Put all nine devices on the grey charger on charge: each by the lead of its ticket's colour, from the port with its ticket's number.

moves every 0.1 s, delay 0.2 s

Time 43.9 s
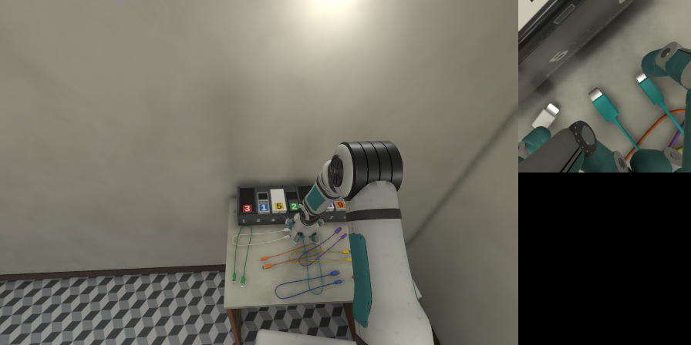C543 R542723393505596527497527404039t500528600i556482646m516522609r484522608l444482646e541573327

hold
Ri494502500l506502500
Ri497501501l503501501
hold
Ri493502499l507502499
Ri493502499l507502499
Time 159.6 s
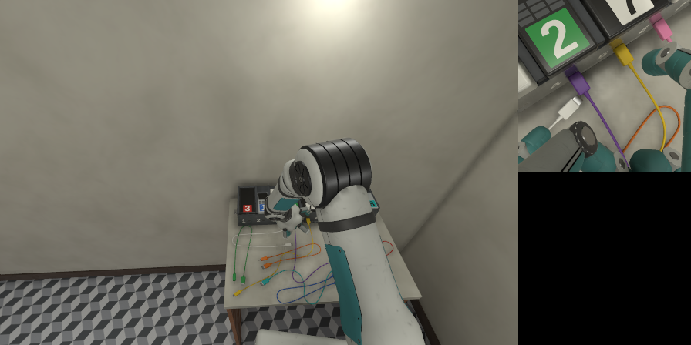C543 R532709397539584536518532407039t500528600i557481647m516522608r484522608l444482647e523571322

hold
hold
R500510499
R500521499
R501523499
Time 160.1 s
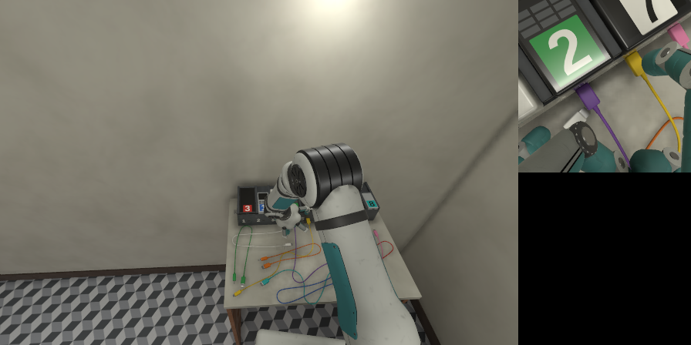C543 R532713399539585536518531407039t500528600i557481647m516522608r484522608l444482647e523574325

R501519499
R501512499
R500506498
R501502491
R501500486
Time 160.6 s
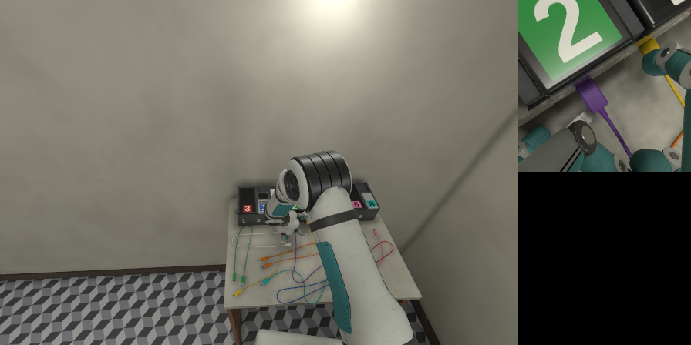C543 R532723399540585536518531407039t500528600i557481647m516522608r484522608l444482647e522581329

R501499484
R501499483
R501499483
R500498485
R501497491
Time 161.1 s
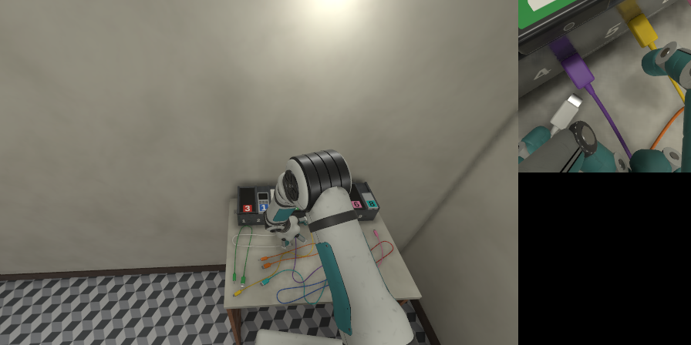C543 R532724392539585536518531407039t500528600i557481647m516522608r484522608l444482647e521579327

R501494498
R501485501
R501476500
R501468499
R501467499
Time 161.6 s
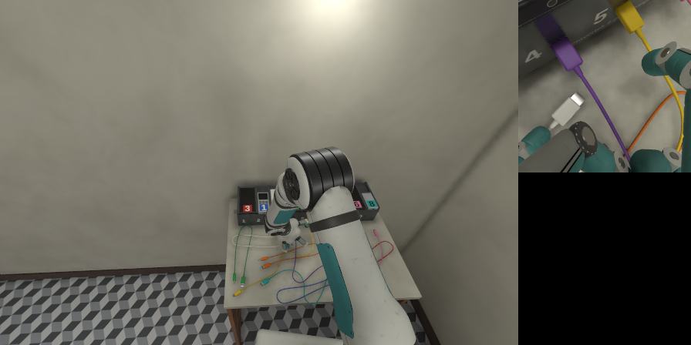C543 R532719389539585536518531407039t500528600i557481647m516522608r484522608l444482647e521573323

R501479499
R501493499
hold
R501499499500500499500
hold
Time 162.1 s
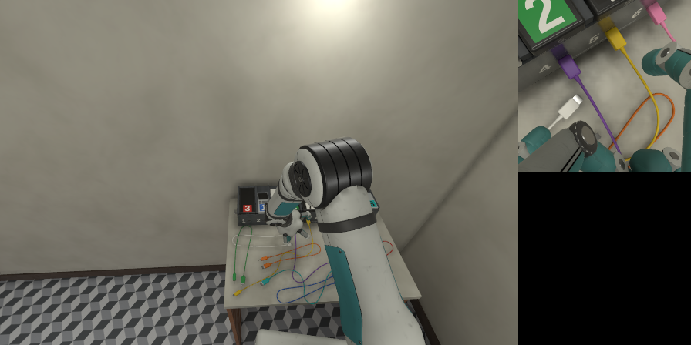C543 R532709389539585536518531407039t500528600i557481647m516522608r484522608l444482647e523567319

hold
R502494504501500501500
R503492509502500501500
R503505510501500500500
R502519508499500500500
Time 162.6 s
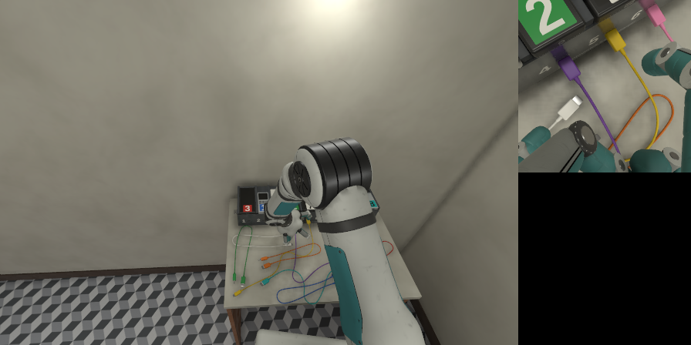C543 R533707391539584537518532407039t500528600i557481647m516522608r484522608l444482647e524566319

R502516505
hold
R501499498500500500500
hold
hold
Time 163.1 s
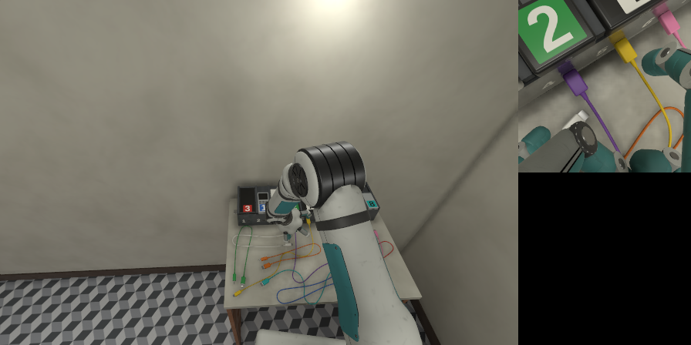C543 R533713394540585536518531407039t500528600i557481647m516522608r484522608l444482647e523571322

R500510499
R500520499
R501522499
R501518499
R501513499
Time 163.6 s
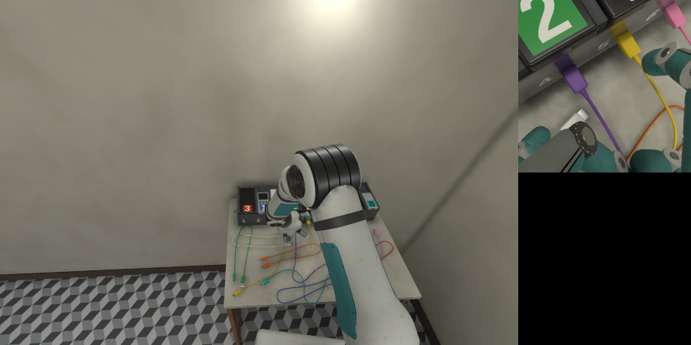C543 R533718394540585536518531407039t500528600i557481647m516522608r484522608l444482647e522575325

R501507498
R501502494
R501499489
R500499487
R501499487
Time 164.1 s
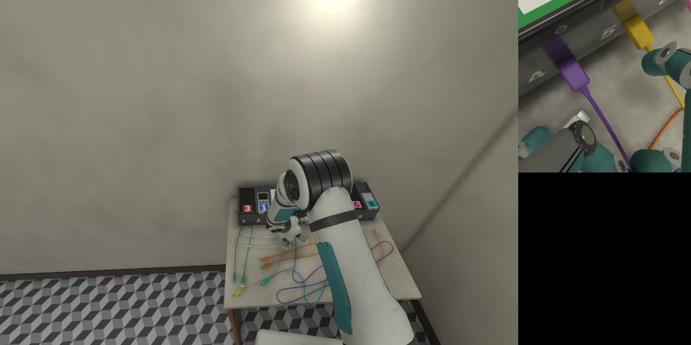C543 R533724392540585536518531407039t500528600i557481647m516522608r484522608l444481646e521579327

R501499487
R501499488
R501497494
R501493499
R501484501
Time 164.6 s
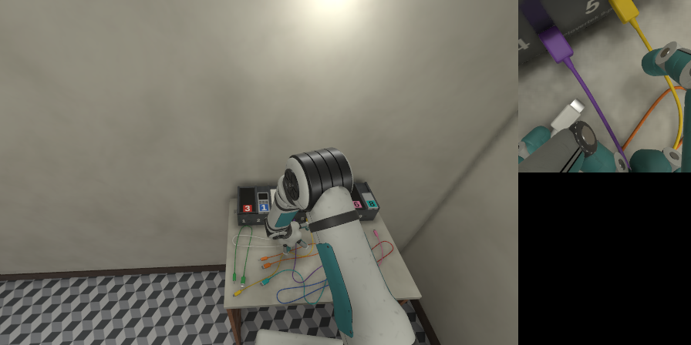C543 R533724386540585536518531407039t500528600i557481647m516522608r484522608l444482646e521577326

R501476500
R501469499
R501468498
R501479499
R501493499
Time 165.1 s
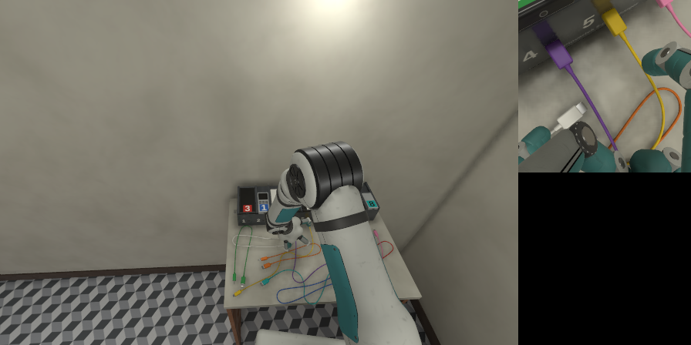C543 R533714386540585536518531407039t500528600i557481647m516522608r484522608l444482646e522569321

R501499499
hold
R500498499500501500500t500500502
R499497498502506502500t500500501
R497497497504514505500t500500499
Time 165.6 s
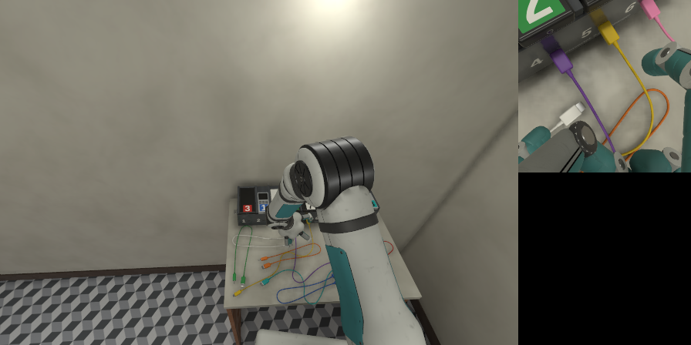C543 R533709386540585536518531407039t500528600i557481647m516522608r484522608l444482646e523566318

R494504496505524509500t500500499
R491511495506533512500
R491513495506537513500
R492512495506537513500t500500502
R493512495506537512500
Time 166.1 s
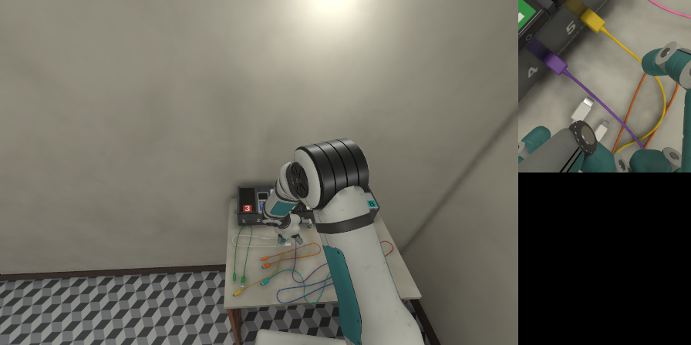C543 R530712385540588526474538411039t500528600i557481647m516522608r484522608l444482646e521569320

R493511495506538511500t500500499
R493513496505538511500t500500499
R494514497504536511500
R497513497505529509500
R500510498507521507500
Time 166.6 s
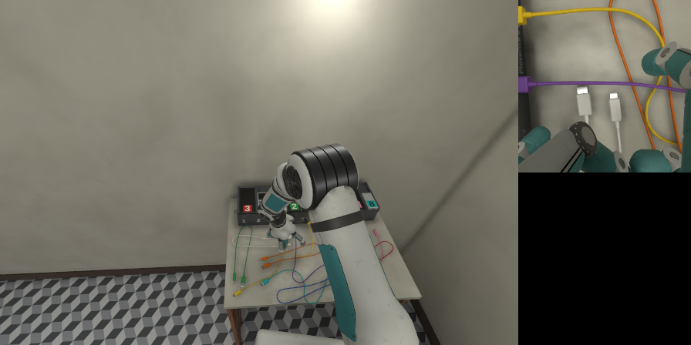C543 R526719382534593511419535452039t500528600i557481647m516522608r484522608l444482646e521574324

R501506498505511504500t500500501
hold
Rt500500499
Rt500500499
Ri495502500l505502500
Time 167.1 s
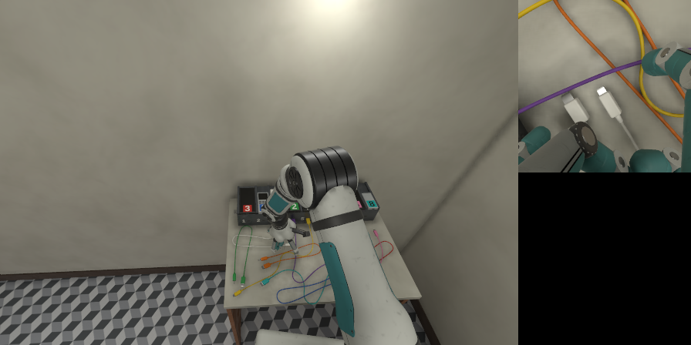C543 R524724382527596508405528484039t500528600i557481647m516522608r484522608l444482646e522576326

Ri498501501l502501501
Ri498501501l502501501
Rt500500501i495502500l505502500
hold
Rt500500499i494502500l506502500
Rt500500499i495502499l505501499
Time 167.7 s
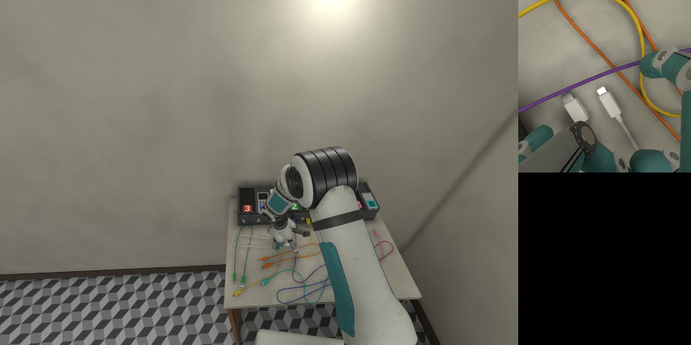C543 R524724382527596508405528484039t500528601i552483648m516522608r484522608l448483647e522576326

Ri495502499l505501499
Ri495502499l505502499
Rt500500501i495501499l505502499
Rt500500502i495501499l505502499
Ri495501499l505501499
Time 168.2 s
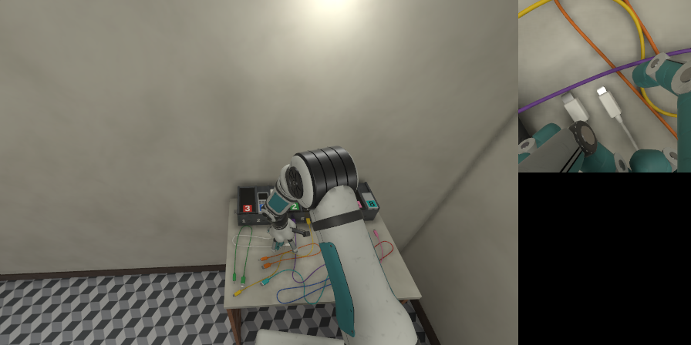C543 R524724382527596508405528484039t500528600i545486647m516522608r484522608l456486646e522576326

Rt500500499i495502499l505501499
R501500499500501501500i494502499l506502498
R501504502500502502500i494502498l506502498
R502509506500502502500i494502498l506502498
R502509511500502502500i494502498l506502498
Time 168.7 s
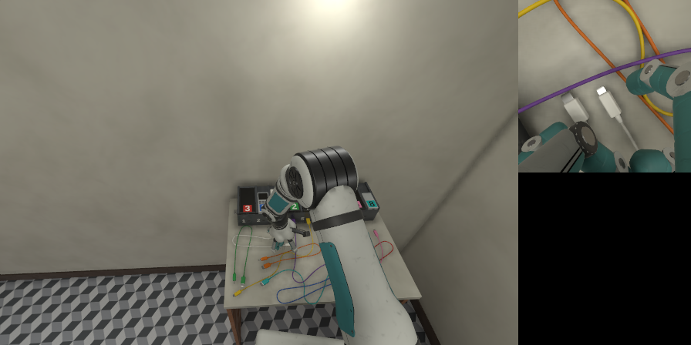C543 R524724382526596508405527485039t500528600i537488645m516522608r484522608l463488644e523577327

R502507513500503503500i494502498l506502498
R502505514500502503500i494502498l506502498
R502506513500502502500i494502498l506502498
R501506510i494502498l506502498
R500506506i495502498l505502497
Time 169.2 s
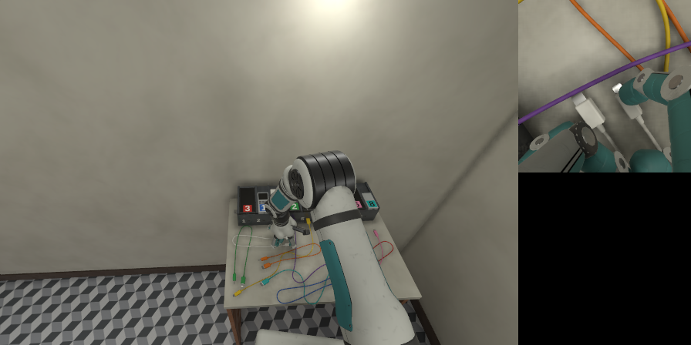C543 R525728388523597506403523488039t500528600i530490642m516522608r484522608l471490642e524582330

R500505504i498501500l505502497
R501503501l505502497
R501502499l505502497
Rl505501497
R501503500i501500501l505501497
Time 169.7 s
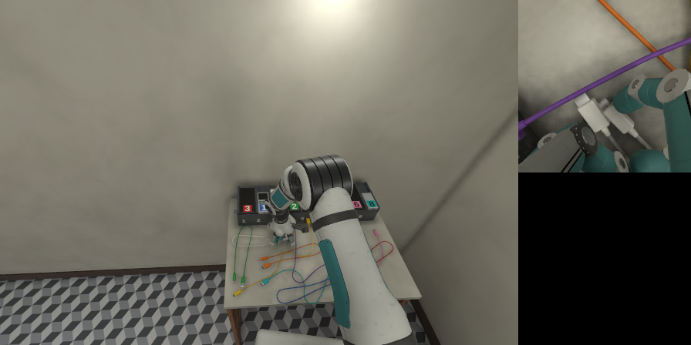C543 R525731391522597506403523490039t500528600i524492639m516522608r484522608l479493638e525585332

Rl505501497
R501503499i500500501l505502497
Rl505502497
Rl504501497
hold
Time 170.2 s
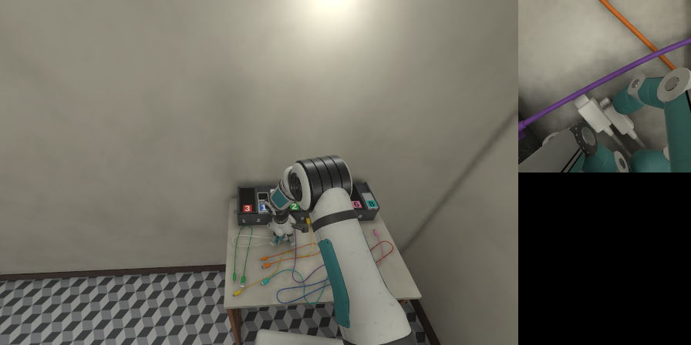C543 R525731392522597505403523490039t500528600i524491638m516522608r484522608l483495635e524586332

hold
Ri500501502l503500498
hold
R501500499i501501502
R501498499
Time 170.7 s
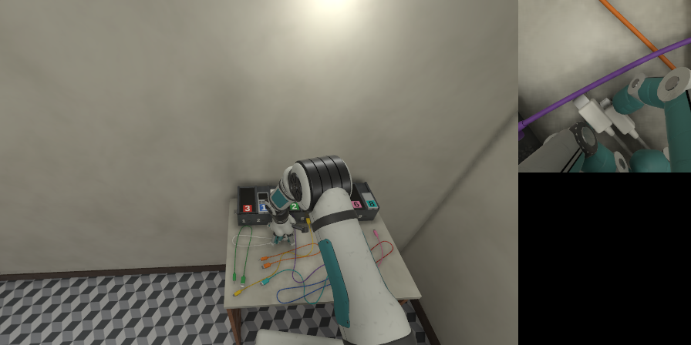C543 R525731392522597505403523490039t500528600i524491638m516522608r484522608l484495634e524586332

R501494498i500501501
R501491498
R501489498i498501499l502500499
R501489499i499500500l503501498
R501493499
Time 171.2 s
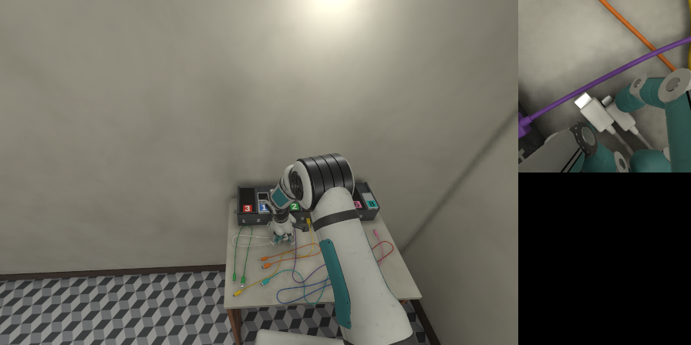C543 R525729391522597506403522490039t500528600i525492640m516522608r484522608l486495633e525584331

hold
hold
hold
R501489498501499500500
R501480496501496499500
R501477492498483495500
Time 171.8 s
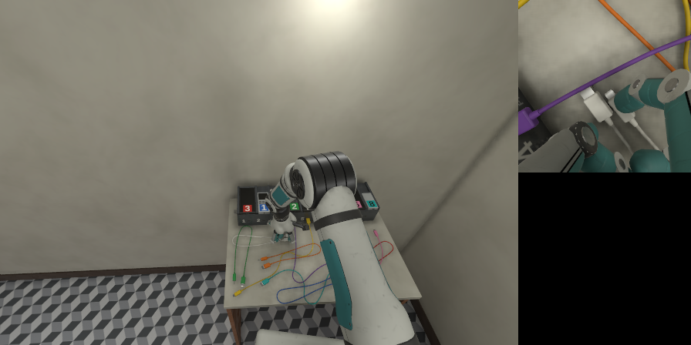C543 R525726391522597506403523489039t500528600i525492640m516522608r484522608l488496632e525581329

R502479488495470490500
R502482488494465487500
R502485489493464486500
R501487489492464486500
R502487489492465486500
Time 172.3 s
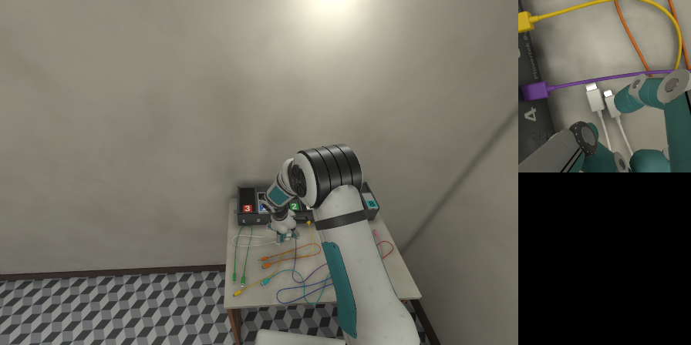C543 R526715387533594512422534447039t500528600i525492640m516522608r484522608l488496632e522572323

R502489488491465485500
R502493488490467485500
R501501492492475488500
R501508496494483492500
R501507498497492496500
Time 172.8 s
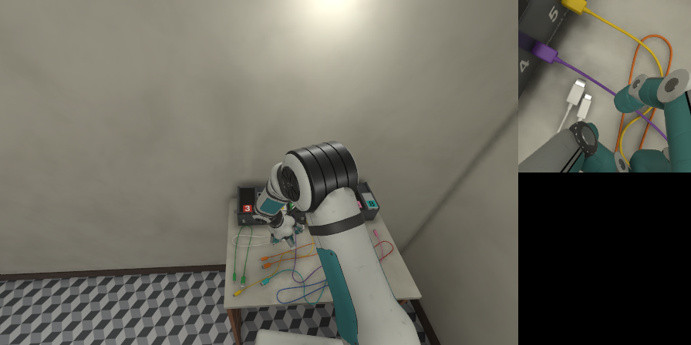C543 R527710382545587522477535409039t500528600i525492640m516522608r484522608l488496632e518569319

R501501499499498499500
R501499499
hold
Ri504499505l509503500
Ri520493506l483495510
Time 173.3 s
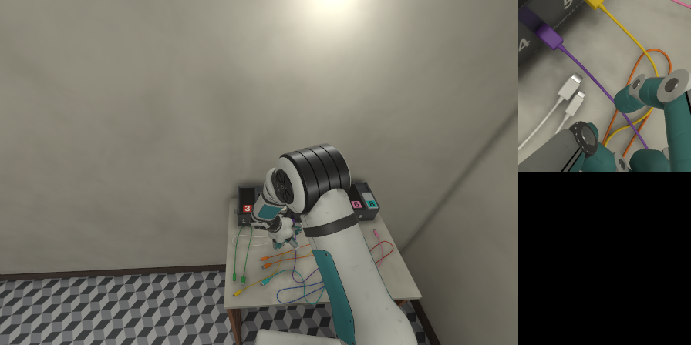C543 R527713381548584524494530405039t500528600i525492640m516522608r484522608l488496632e516571320

Ri521493506l482494510
Ri519494504l481494510
Ri518494501l480493507
Rl479493506
Rl480494504
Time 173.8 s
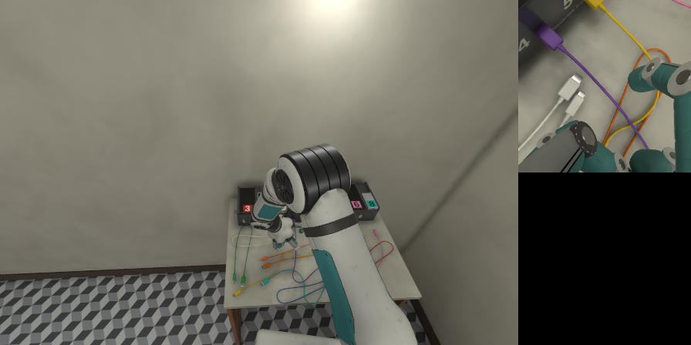C543 R527713381548585524494530405039t500528600i544486647m516522608r484522608l474492641e516571320

Rl482494501
Rl487496500
hold
hold
hold
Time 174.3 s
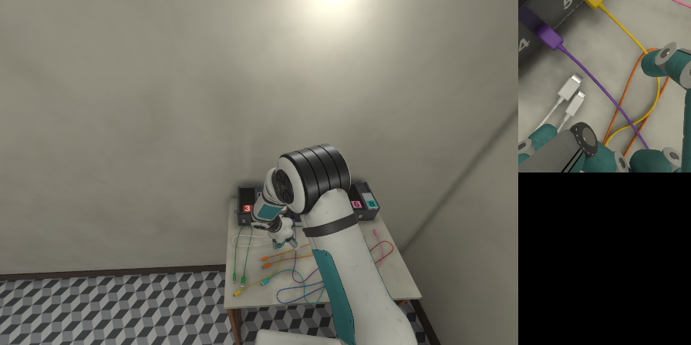C543 R527713381548585524494530405039t500528600i556482647m516522608r484522608l448483647e516571320

hold
hold
hold
hold
hold
hold
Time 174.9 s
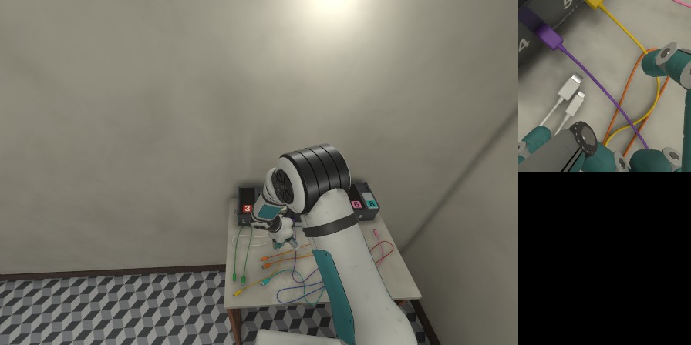C543 R527713381548585524494530405039t500528600i556482647m516522608r484522608l444482647e516571320

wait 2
R501510499
R501521499
R501523499501500500500
R501519499
R501512499
R501506498
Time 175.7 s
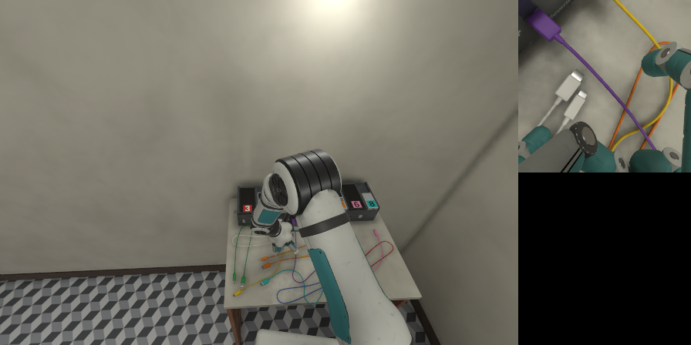C543 R527721381548584524494531405039t500528600i556482647m516522608r484522608l444482647e515576323

R501502493
R501500488
R502499486l499501499
R502499485l498501499
R501499485l499501499
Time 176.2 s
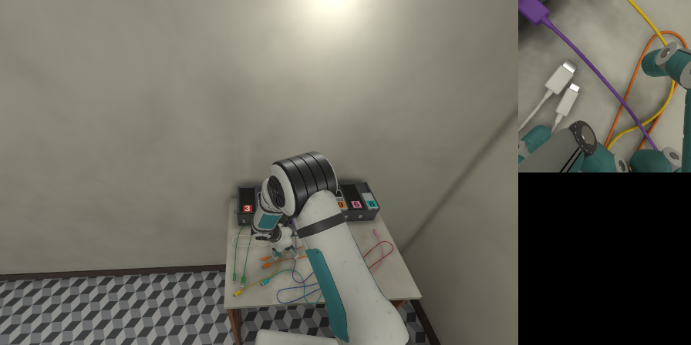C543 R527724378548584525494531405039t500528600i556482647m516522608r484522608l444481647e514578324

R501499486
R502499486
R502499487l500500501
R501497492
R501493498
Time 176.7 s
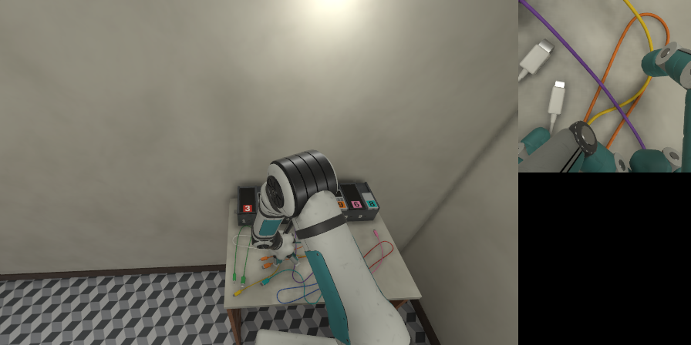C543 R527724370548584525494531405039t500528600i556482647m516522608r484522608l443482646e512576322

R501485501
R501476500
R501469499
R501467499
R501479499
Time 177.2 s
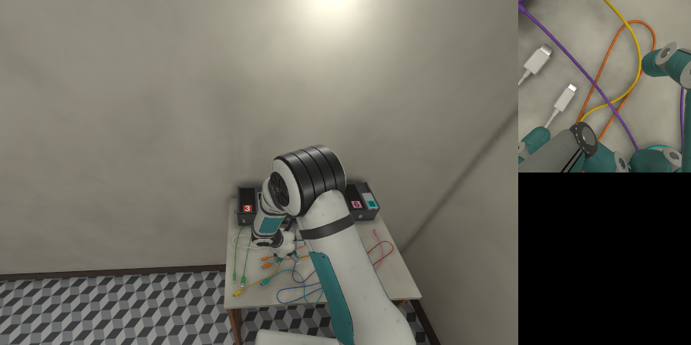C543 R527716370548584524494531405039t500528600i556482647m516522608r484522608l443482647e514571319

R501493499
hold
hold
R500497502502506503500
R500496505504513506500
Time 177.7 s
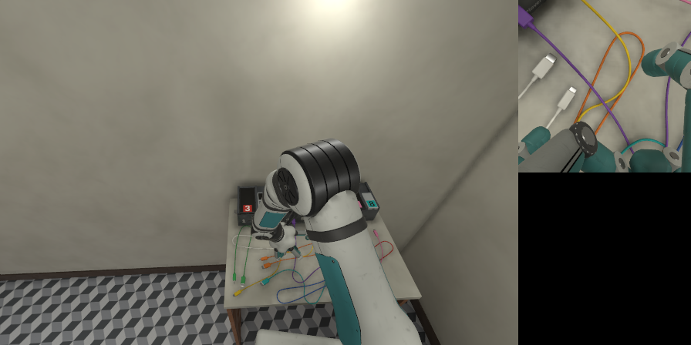C543 R527709370548584524494531405039t500528600i556482647m516522608r484522608l443482647e516564314

R500502511506521509500
R500510515508528511500
R500513515508532512500t500500501
R500511514507533512500t500500502
R500510513507533512500
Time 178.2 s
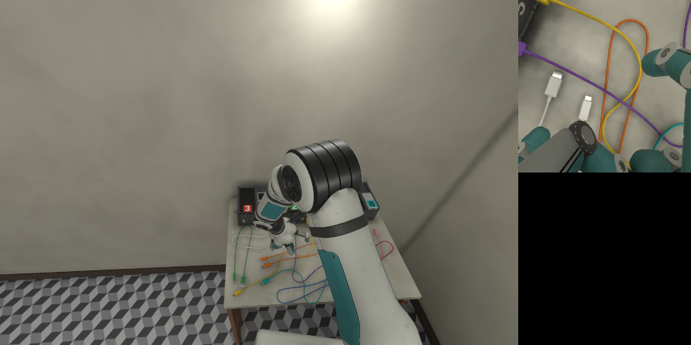C543 R527712376543589517456537418039t500528600i556482647m516522608r484522608l443482647e518566317

R500511512507532512500t500500499
R500513513507532512500
R500514513506532511500
R500514508506526509500
R500512503506518507500t500500501
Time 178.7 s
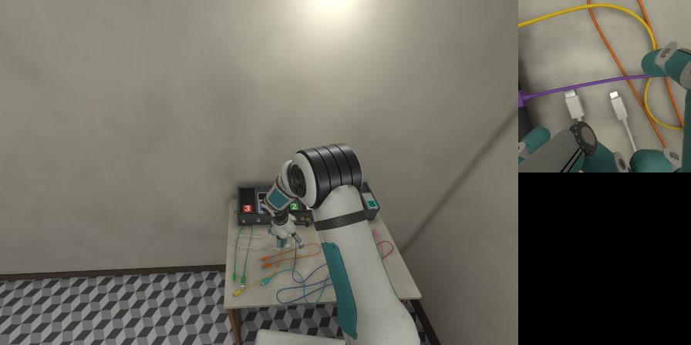C543 R526720384527596505408528473039t500528600i556482647m516522608r484522608l443482647e524575326

R501507500503509504500t500500502
R501501499
Rt500500499
hold
Ri494502500l506501500
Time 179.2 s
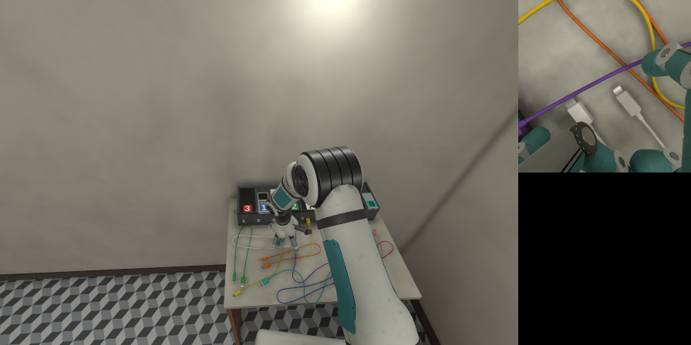C543 R526724385522597505403522490039t500528602i556482647m516522608r484522608l443482647e525577327

Ri498501501l502500501
Rt500500501i498501501l502500501
R501499499501500500500t500500502i494502500l506502500
Ri494502500l506502500
Rt500500499
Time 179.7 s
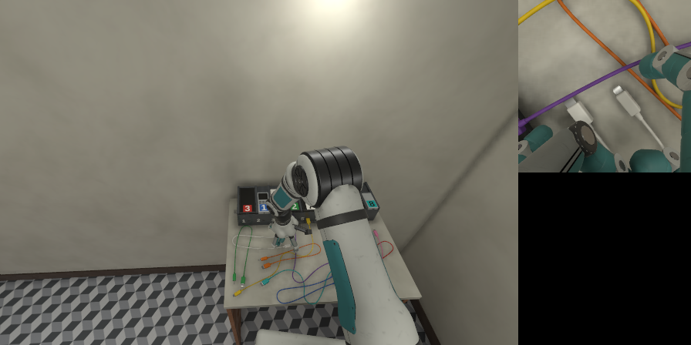C543 R526724385522597506403523490039t500528601i553483647m516522608r484522608l446483648e525577327

Ri494502499l506502499
Ri494502499l506502499
hold
Rt500500501i495502499l505502499
Rt500500502i495502499l505502499
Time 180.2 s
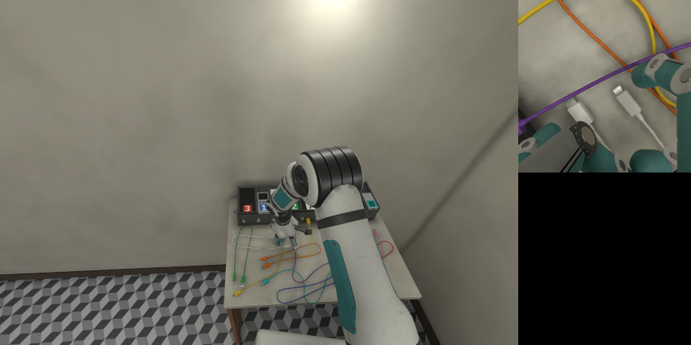C543 R526724385522597506403523490039t500529600i544486646m516522608r484522608l455486647e525577327

Ri495502499l505502499
Rt500499499i495501499l505502499
R501500501i493502498l507502498
R500507509i493502498l507502498
R500513516500500499500i494502498l507502498
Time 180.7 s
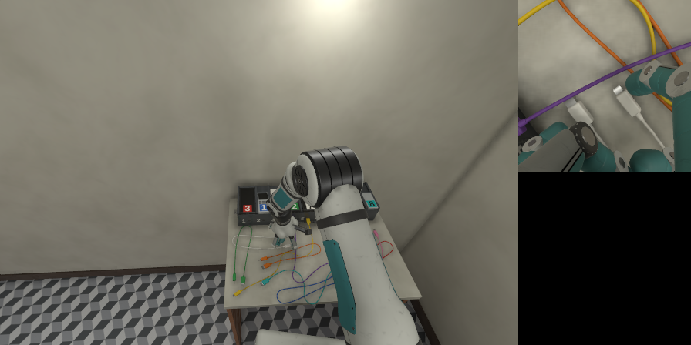C543 R526724385522597506403523490039t500528601i538488645m516522608r484522608l461488646e525577327

R500513512500501498500i494502498l506502498
R500509505501501498500i494502498l506502498
R500506501i494502498l506502498
R501506500500500499500i494502497l506502497
R501504500i494502497l506502497
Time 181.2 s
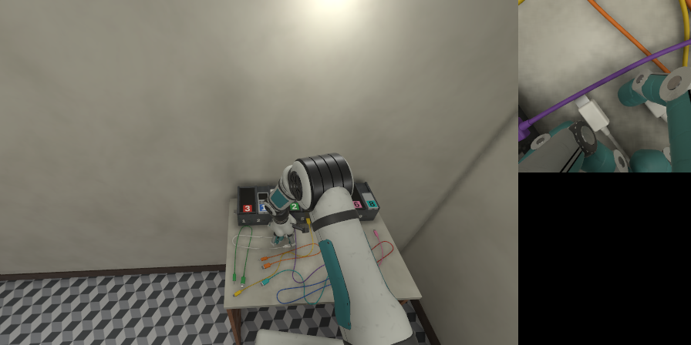C543 R525730390525597506404525491038t500528600i528491642m516522608r484522608l472491642e524584331

R500502499i494502497l506502497
R500502499l506502497
Ri497502499l506502497
R501502499i498501499l506502497
Ri497501499l506502497
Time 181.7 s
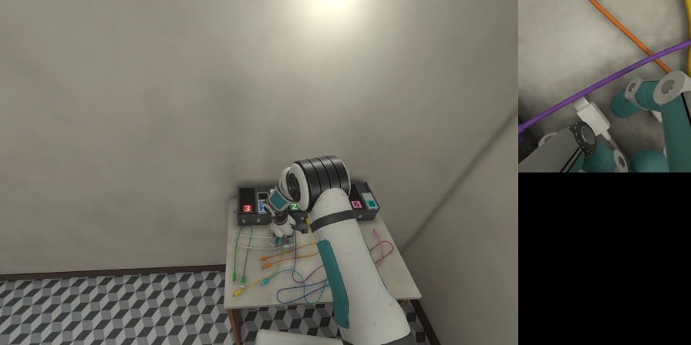C543 R525731391525597506404526491038t500528600i520493638m516522608r484522608l480494638e524586332

Rl506502497
Ri499501500l505502496
Rl505502496
Rl505502496
Rl505501496
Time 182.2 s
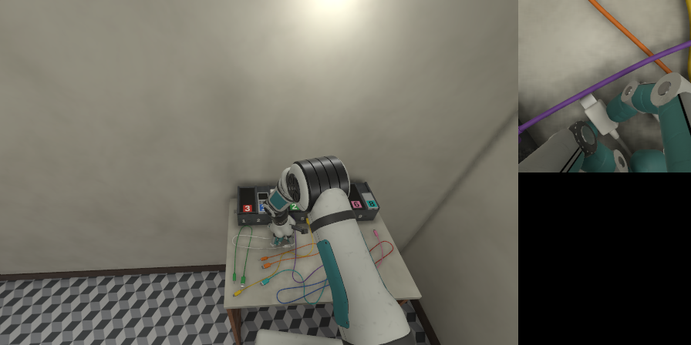C543 R525732391525597506404526491038t500528600i517493636m516522608r484522608l487496634e524586332

Rl515503486
R501497499
R501494499l513503488
R501492498i494501497l508501494
R501490499i498501499l504501496
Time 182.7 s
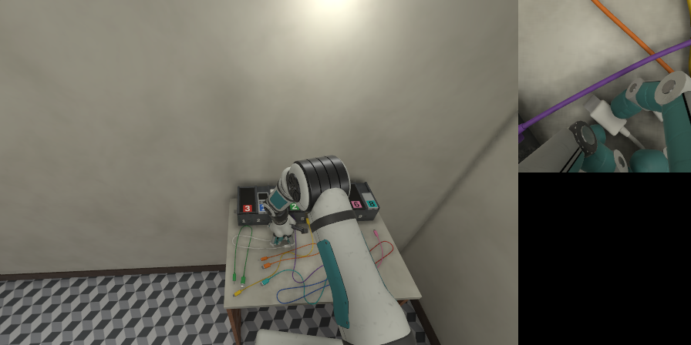C543 R525731391525597506404526491038t500528600i520493637m516522608r484522608l499499623e524586331

R501489499
R501491499i501500501
hold
hold
R500489492500499500500
